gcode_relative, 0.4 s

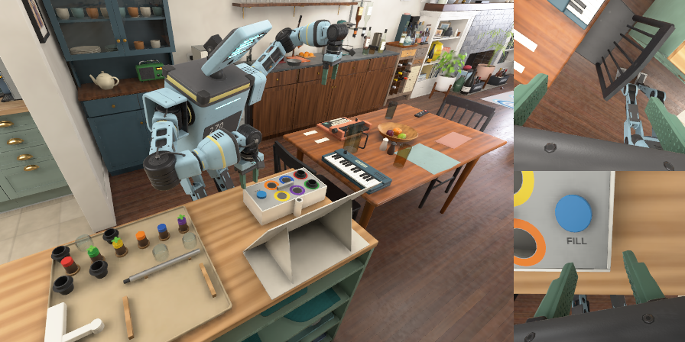R 407 -190 121, 1 0 -100, -19 -98 0, 52. L 425 440 389, 0 0 -100, 0 -100 0, 110. Base. Camera 899 -830 756, -47 66 -58, 81 59 1

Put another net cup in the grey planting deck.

T1 G91 G1 X-43.2 Y-84.2 Z-2.4 A-0.3 B-0.2 C-0.9 S52.2
